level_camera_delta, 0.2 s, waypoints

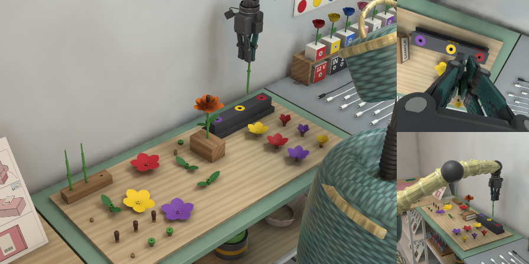R 160 876 1714, 0 100 0, 76 1 65, 5. Base. Camera 1126, 0 57 82, 100 0 0

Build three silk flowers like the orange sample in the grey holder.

R534509528500500499495 B500500500
